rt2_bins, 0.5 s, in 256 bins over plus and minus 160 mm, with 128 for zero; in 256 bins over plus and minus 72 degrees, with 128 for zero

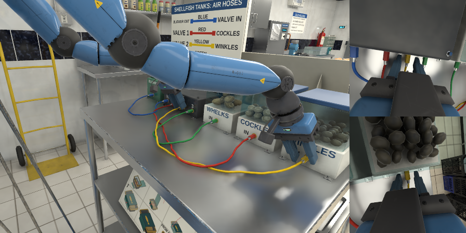R 667 -525 41, 42 -30 -86, -1 -95 32, 34. L 669 -15 42, 40 -19 -90, -1 -98 21, 34. Base. Camera 101 -689 324, 59 73 -35, 79 -62 3

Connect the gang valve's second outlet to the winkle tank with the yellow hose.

0 94 135 167 128 128 128 164 94 133 167 128 128 128 164 128 128 128
